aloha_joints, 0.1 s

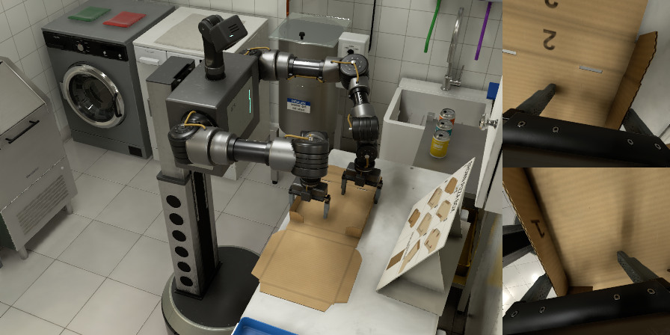R joints 98 6 -115 118 -65 -3 -68, 394 -65 21, -1 0 -100, 100 -4 -1, 110. L joints 96 6 -115 83 -66 9 74, 542 77 14, -2 0 -100, 100 -6 -2, 109. Torso joints 727. Base. Camera 748 -1412 1290, -30 73 -61, 93 36 -3
[1.667, 0.107, -2.008, 1.457, -1.160, 0.163, 1.298, 0.99, 1.717, 0.103, -1.999, 2.056, -1.132, -0.050, -1.188, 1.00, 0.727, 0.000, 0.000, 0.000]

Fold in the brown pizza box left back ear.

[1.677, 0.119, -2.001, 1.491, -1.159, 0.130, 1.320, 0.99, 1.690, 0.103, -2.016, 2.025, -1.123, -0.070, -1.219, 1.00, 0.726, 0.000, 0.000, 0.000]
